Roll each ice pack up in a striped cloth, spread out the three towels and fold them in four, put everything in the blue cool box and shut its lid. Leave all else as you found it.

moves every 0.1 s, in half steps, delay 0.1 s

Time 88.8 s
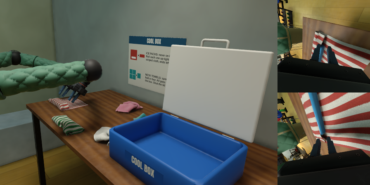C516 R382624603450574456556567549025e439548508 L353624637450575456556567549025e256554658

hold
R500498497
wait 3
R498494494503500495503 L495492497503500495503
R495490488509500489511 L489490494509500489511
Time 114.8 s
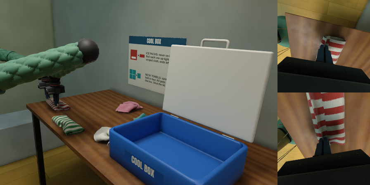C516 R364626588500600500575500566003e439524497 L335626622500600500575500566003e217547661

R513496509 L515496511
R513498509 L513496509
R513498509 L513496509
R513498509 L513498509
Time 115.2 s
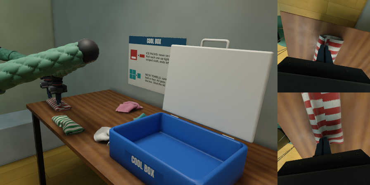C516 R367625590500600500575500566003e439524497 L338625624500600500575500566003e219546661

R513498509 L513498509
R513498509 L513496509
R513496509 L513496509
R516494510 L516494510
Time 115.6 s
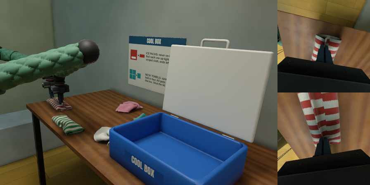C516 R370626593500600500575500566003e439525497 L340625627500600500575499566003e221547661

R518492511 L518492511
R517488514 L517488514
R517484514e498502507 L517484514e521496500
R517482514e498500507 L516482512e523494499
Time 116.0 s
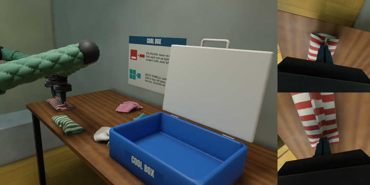C516 R374624596500600500575500566003e439525497 L344624630500600500575499566003e223547661

R518480511e498502507 L518480511e523496499
R518478511e500504506 L519476513
R519476513e500504506 L519474513
R516474512e498502507 L516472512
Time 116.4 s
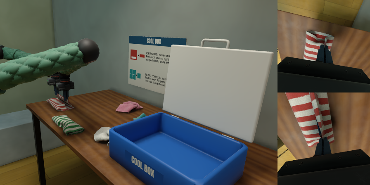C516 R377621599500600500575500566003e439524496 L348621633500600500575500566003e226544661

R515472511e498500504 L512472511
R511470509 L511470509
R508470506 L511470506
R508472503 L508472503
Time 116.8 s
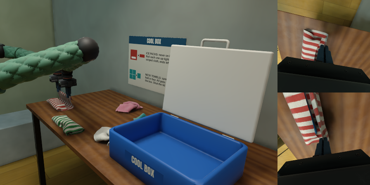C516 R380615602500600500575500566003e438522496 L351615636500600500575499566003e228542660

R508472503 L507472502
R504476502 L504476502
R503482500 L503482500
hold
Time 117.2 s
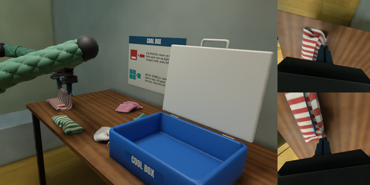C516 R382610603500600500575500566003e438520495 L352610637500600500575499566003e229540660

R500496497 L500494497
hold
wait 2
R496494495 L496494495
R493488492502500499500 L492490494502500499500
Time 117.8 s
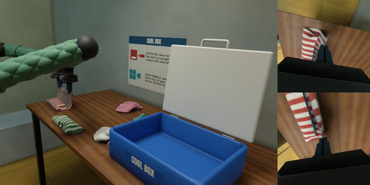C516 R382609603500600500575500566003e438520494 L353609637500600500575499566003e229540660

R488484489505500496500 L488486489503500497500
R484484485505500493500 L484486485503500495500
R481486482506500492500 L481486482505500493500
R479488481506500492500 L479488481506500492500e483496499
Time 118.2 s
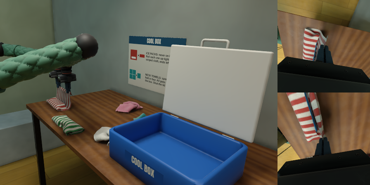C516 R380607601503600502575497566003e438517493 L350607635502600502575497566003e226539660

R479490479508500493500 L479492479509500492500
R478494477509500492500e493486501 L478494477509500492500
R478496477508500491500 L478496477506500492500
R476498478508500491500 L476498478506500492500
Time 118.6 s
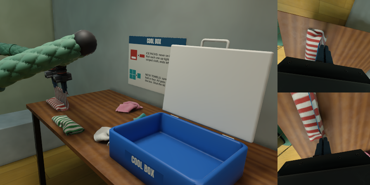C516 R375606597508599508575489565003e437513492 L346606631508599508575489565003e220538659

R477500480506500492500 L477500480508500491500
R478502477506500492500 L479504479508500491500
R479506479506500492500 L479506479508500493500
R480510480509500492500 L479510479508500493500
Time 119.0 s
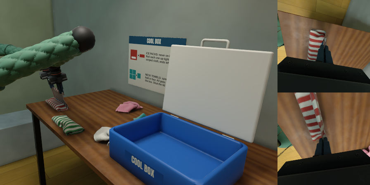C516 R371606593515598513574480565003e435510492 L341607627515598513574480564003e214539659

R480514480508500491500 L480512480508500491500
R480514480508500491500 L480514480508500491500e486508499
R481514482508500491500 L481514482508500491500
R483516480508500493500 L484514482508500493500
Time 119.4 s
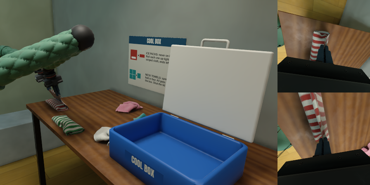C516 R366610590521596518572472563003e434509494 L337610624521596518572472563003e209540659

R484520482508500493500e493504519 L484520482508500493500
R486522483505500493500 L486520483506500492500
R485522486505500493500 L485522486505500493500
R487520488505500493500 L488522489506500495500
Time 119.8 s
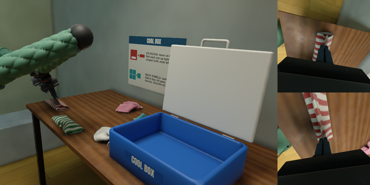C516 R363614586526594523571465562003e432508497 L333614620526594523571465562003e206543659

R490522488508500493500 L491522489506500495500
R491522489508500493500 L491522489508500493500
R495522491506500495500 L492520491505500493500
R495522494505500493500 L495520491505500493500
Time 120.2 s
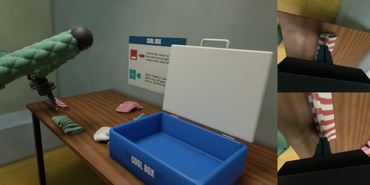C516 R361619585531591527569459560003e431510501 L331619619530591527569459560003e204546659

R495522494503500495500e495514525 L498520494505500496500
R498520494505500496500e496512520 L498522494505500496500
R499520496503500497500 L499520496505500496500
R499520496503500497500 L499518496503500497500
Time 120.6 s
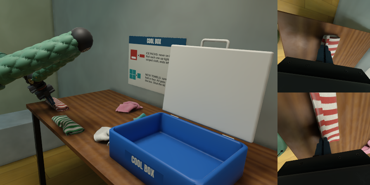C516 R360624584534589530567455558003e430512505 L330624618534589529567455559003e203550660

R502516499 L502516499
R504514499 L503516500
R507514502 L504516502e510506502
R505514503 L505514503
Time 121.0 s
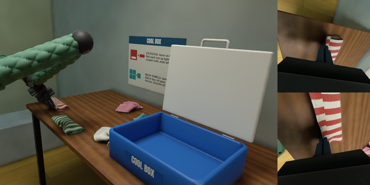C516 R360628584535588531567453558003e430515507 L330629618535589531567454558003e204553660

R505510503 L505508503
R504508502 L505506503
hold
hold
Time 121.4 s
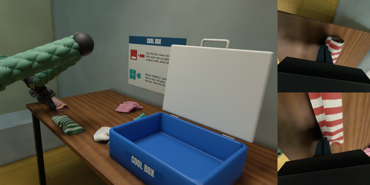C516 R361631585535588531567453558003e431517508 L331631619535588531567453558003e205553660

hold
hold
R503498497498500501505 L502500499500500500505
R503498497497500503508 L500498497498500501508
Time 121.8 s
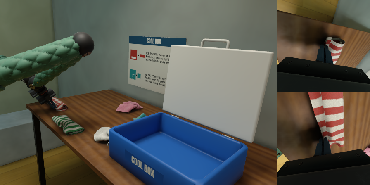C516 R361631585535588531567453558003e431517508 L332631619535588531567453558003e205553660

R500496494494500505500 L498498494495500507500
R495494491491500508505 L495496491492498509505
R490494488491500511500 L490494488489500512500
R485496486488500513504e506504495 L484494485488500513504
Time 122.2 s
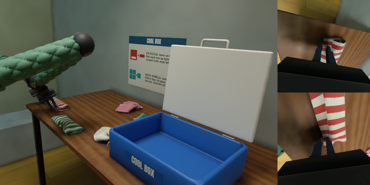C516 R361631584531591527569459560016e432517506 L331631618531591527568459560015e206553660

R484496485488500513500e506504495 L484496485489500515500
R483496483489500515504e506508492 L486496483489500515504
R481498482488500516500e511516491 L484496482488500513500
R483496483486500515500 L483496483488500513500
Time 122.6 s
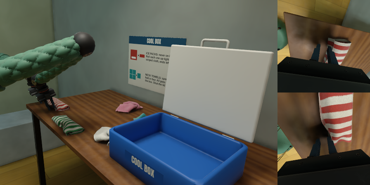C516 R357631581522596518572472563024e433517504 L328631615521596519572472563023e206550660

R483496483486500515500 L481496482488500516500
R483496483489500515500 L481496482488500516500
R483494483488500516500 L484492482486500515500
R483492483486500515503 L486492483486500515503
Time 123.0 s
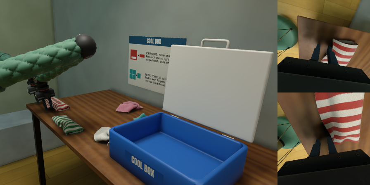C516 R354630578511599509575486565024e435519502 L324631612511599510574485565023e207549660

R487492485489500512500 L485492486489500512500
R491492489494500508500 L489494491492500509500
R493494492497500505500 L495494491
hold
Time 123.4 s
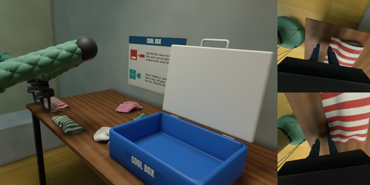C516 R351629576503600502575496566027e436521501 L321630610503600502575496566026e207549660

hold
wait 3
R502488499500500500503 L494488502501498502500
R502476499498500501510 L485478507500496503500e487492498
R501464502 L478466511498496501500e474486494
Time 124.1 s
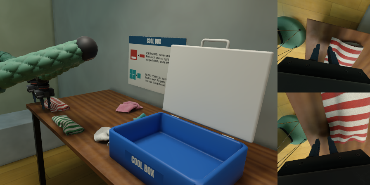C516 R351628576502600502575497566030e436521500 L320628610502600502575497566026e207548660

R500456506498500501507 L472458514498494501503
R499460508e497488497 L469456513498492504500
R502470514498500504508e497496503 L468456515498492504506
R505482527e495502512 L471460515500488503500
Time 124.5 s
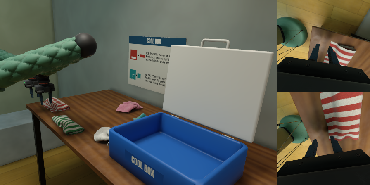C516 R351620578501600501575499566051e436518498 L314620613500600501571499570032e200545658

R508490540498502501508 L472460514498480501500
R511494562 L471462512498476501500
R514496580500500500508 L468462512500476500505
R515498588 L469464511500476500500
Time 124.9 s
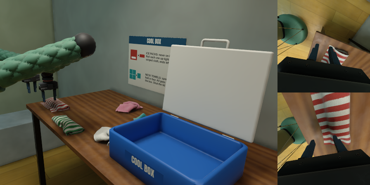C516 R353619589500600499576500565067e434518502 L308613617500600500561500579037e190543656

R515498588502500499508e479518555 L471464509500476500500
R513496573e479514550 L477468507501476502500
R509498553e485514537 L480472504501476502500
R508504530e491518526 L484474503500478500500
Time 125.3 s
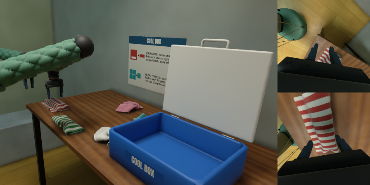C516 R356618606500600499576500565076e430520512 L302606619500600500546500589037e182542653

R505510515e497520518 L486478502500480500503
R501516504e499520517 L489480502500482500500
R500522503e499520517 L491482502500482500500
R501524502e499520514 L493486501500484500500
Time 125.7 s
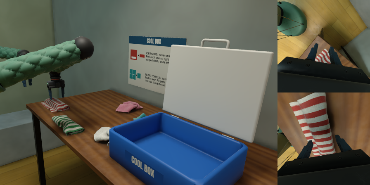C516 R356622609501600500576500565076e429522515 L299602620500600500532500595040e178541651

R500522500 L494486500501486502500
R500524497 L496488498501490502500
R500524497 L497488500500492500500
R500524497 L497490500500492500500
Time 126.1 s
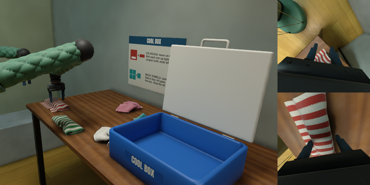C516 R356627610501600500576500565076e429525517 L298600621499600500524500597040e177540651

R500522497 L497490497500492500500
R500518497 L499492496500492500500
R500514497 L500494497
R500508497
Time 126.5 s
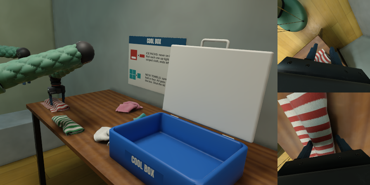C516 R356632610501600500576500565076e429528518 L298599621499600500518500598040e176540650

L500496497500498500500
hold
hold
R500500497500500500460
R500500497500500500460
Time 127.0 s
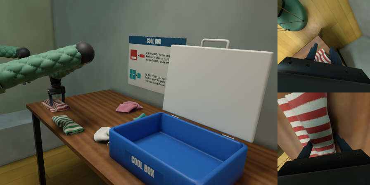C516 R356633610500600500576500565076e429529519 L298599621499600500517500599040e176540650

R500498497501500502460
R502498499503500500460
R502498499502500499490 L500496497
R500498497502500499490
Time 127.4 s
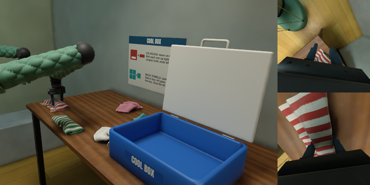C516 R356633610500600500576500565053e429529518 L298599621499600500517500599040e176540650

R500498497500500500490
hold
hold
hold
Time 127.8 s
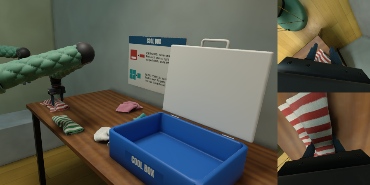C516 R356633610500600499576500565053e429529519 L298599621499600500517500599040e176540650

hold
R500488497
R502476496
R506462495
R508454493e501482489
R511452491e501480486 Le504496502
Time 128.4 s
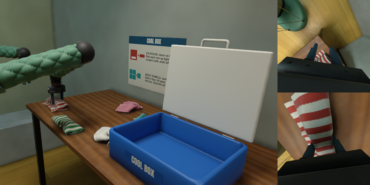C516 R357629609500600500576500565053e430527517 L298599621499600500517500599040e176540650

R514458488502498499500
R518468487
R521478484
R528484484
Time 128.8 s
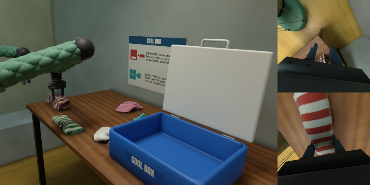C516 R360622608501600500575499566053e431522512 L298598621499600500517500599040e176539650

R537488481
R548488479
R554488477
R563488475e523506456
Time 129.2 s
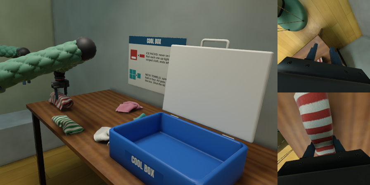C516 R367619604500600500575499566053e434522505 L298599621499600500517500599040e176539650

R569488472e522506455
R572488470e523510451
R573490468e523514451
R577492467e522514449
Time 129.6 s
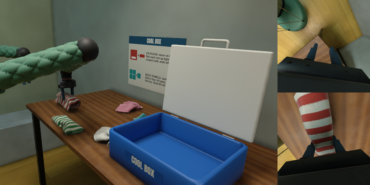C516 R381618599500600500575500566053e440523493 L298599621499600500517500599040e176539650

R579492466e521514448
R578492464e519516449
R575490464e516514452
R571492465e515514453
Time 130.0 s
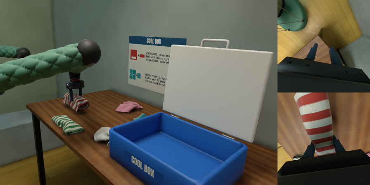C516 R398617592500600500575500566053e444525480 L298599621499600500517500599040e176539650

R569494464e513516454
R562496462e513518457
R557496462e511514458
R551496461e508512461
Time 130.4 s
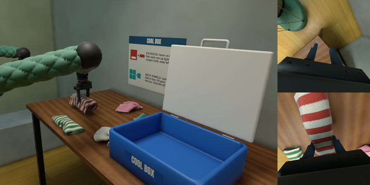C516 R412616585500600500575500566053e447527468 L298599621499600500517500599040e175539650

R547496462e507512465
R542496463e507514468
R541496465e507512468
R538498464e505514469
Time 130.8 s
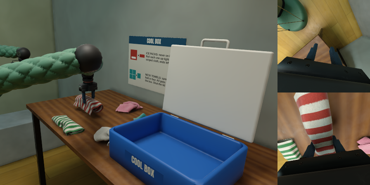C516 R422616578500600500575499566053e449528458 L298598621499600500517500599040e175539650

R536498466e505516472
R535500464e503512473
R535500464
R534500466
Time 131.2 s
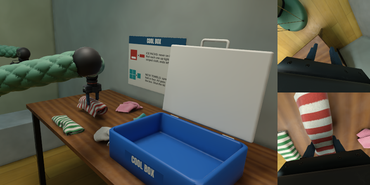C516 R430617571500600500575500566053e450531449 L298598621499600500517500599040e175539650

R532500467
R525500471
R516500478
R508498488
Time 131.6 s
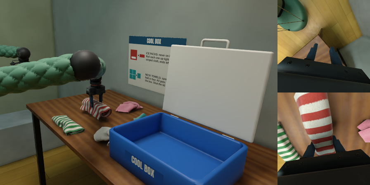C516 R437618564500600500575499566053e450533441 L298598621499600500517500599040e175539650

hold
hold
hold
hold
R499498498503500497500
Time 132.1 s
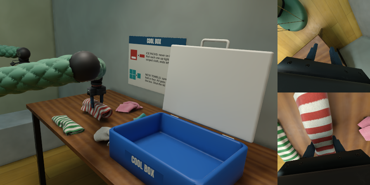C516 R438618563500600500575500566053e450534440 L298599621499600500517500599040e176539650

R500500500508500493500
R500502500511500488500
R500504497514500485500e499500496
R499506496515500484500
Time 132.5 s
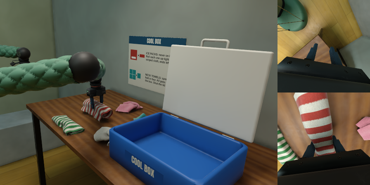C516 R438619563505600505575493566053e450534438 L298598621499600500517500599040e176539650

R498506494515502484500
R496506495514502483500
R496506495514500483500
R495506494514500485500
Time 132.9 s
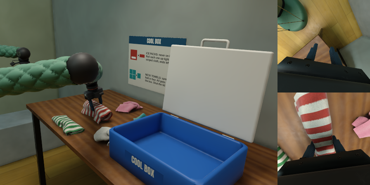C516 R438621562517597515574477564053e450535433 L298598621499600500517500599040e175539650

R495506491512500487500
R491508489508500491500
R487508488506500492500
R484508488506500495500
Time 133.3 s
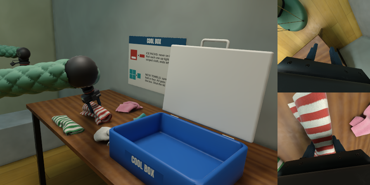C516 R437623561527594523571465561053e450537429 L298598621499600500517500599040e176539650

R481508484505500496500e500502500
R481508484505500496500
R481504484503500495500
R483504483
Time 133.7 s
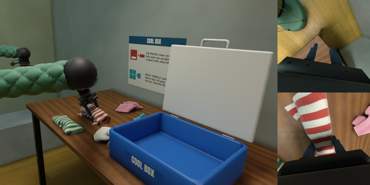C516 R434626558530592527569460560053e450538427 L298598621499600500517500599040e176539650

R481504484498500501500e504522499
R481504484e504526499
R483504483497500503500e505524496
R481502482497500503500
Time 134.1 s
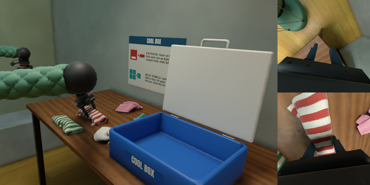C516 R431627555530591527569460560053e450542425 L298598621499600500517500599040e176539650

R481500484497500503500
R481500484497500505500
R481502484495500507500
R480504483491500511500
